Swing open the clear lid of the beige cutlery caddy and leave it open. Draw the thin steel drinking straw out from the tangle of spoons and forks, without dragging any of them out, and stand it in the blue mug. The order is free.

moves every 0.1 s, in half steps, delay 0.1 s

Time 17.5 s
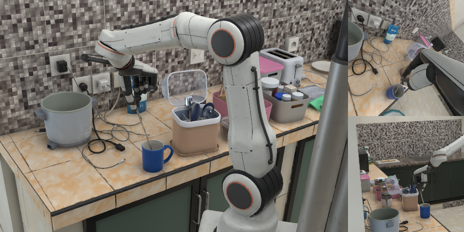C526 R475647571510599504536492593000t522554677i524577678m509562597r486559586l470557578e540560471

R489542506494498489500
R493532505496500491500
R494524501499500494500
R496516501500500498500
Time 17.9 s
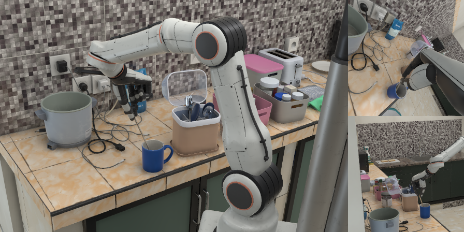C526 R473656572518598500536493593000t522554677i524577678m509562597r486559586l470557578e532563477

R498510500500500498500
R500506500
R500502498
hold
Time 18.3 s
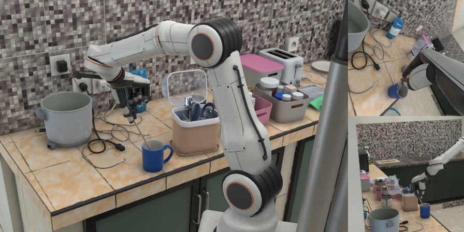C526 R472658572519598500535493593000t522554677i524577678m509562597r486559586l470557578e530564479

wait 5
R504498497
Rt500504499i500496499
hold
hold
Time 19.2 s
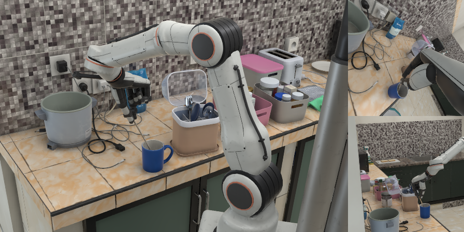C526 R472658572519598500535493593000t522554677i523577679m509562597r486559586l470557578e530564479

Rt500502499i500498499
Rt501500500i501500500
Rt500499500i500501500
Rt500498500i500502500
Rt500498500i499503500
Rt500497500i500503500
Rt500494500i499508500m500500503r500499503l500499502
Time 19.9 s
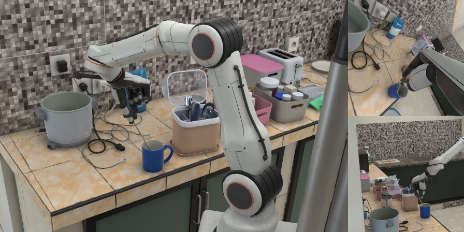C526 R472658572519598500535493593000t522552677i523579678m509562597r486559586l470557578e530564479

Rt500495500r500498504
Rm500500503r500498504l500500502
Rm500500503r500500503l500500502
Rm500500503r500500503l500500502
Rm500500503l500500502
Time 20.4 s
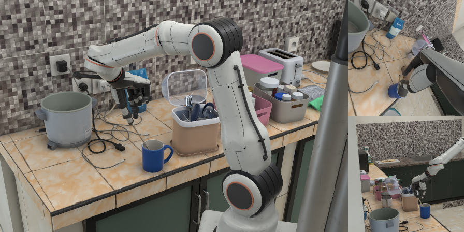C526 R472658572519598500535493593006t522546677i522586678m509562601r486557591l469556581e530564479

R502494498t500496500i499504500m500500503r499500502l501500502
R502486498t500490500i499510500l501500502
R505472495t500485500i499515500
R508458490l500499501
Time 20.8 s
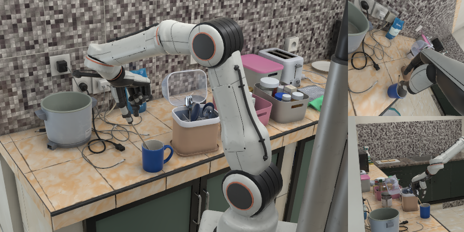C526 R472656572519598500535493593016t522540677i522593678m509562605r486557593l470556583e530564478

R513444483
R522434474
R528432462498500498500l501500501
R533434457
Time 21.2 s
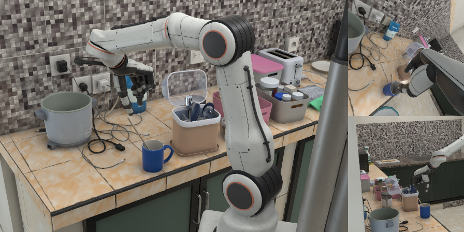C526 R476644567519598500535493593030t522531677i521602678m509562605r486557594l469555584e536561474

R530444462
R521460472
R512480486
R505494495
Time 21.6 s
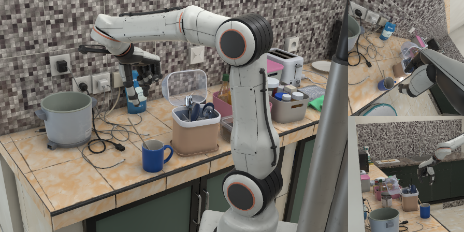C526 R481634560519598500535493593030t522531677i521602678m509562605r486557594l470556585e544559467

hold
hold
hold
hold
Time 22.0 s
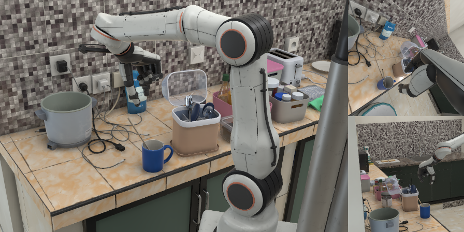C526 R481633560519598499535494593030t522531677i521602678m509562605r486557594l470556585e544559467

hold
hold
hold
hold
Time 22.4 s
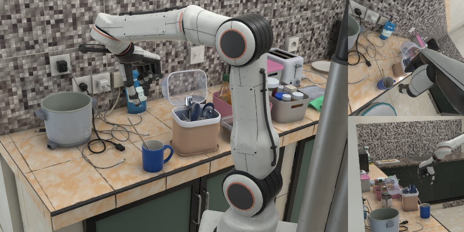C526 R481633560519598499535494593030t522531677i521602678m509562605r486557594l470556585e544559467

hold
hold
hold
hold
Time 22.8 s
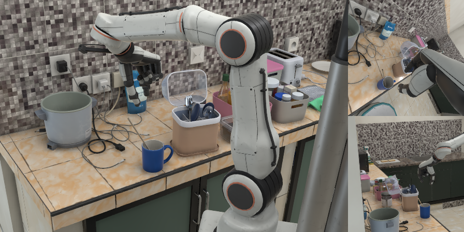C526 R481633560519598499535494593030t522531677i521602678m509562605r486557594l470556585e544559467

done
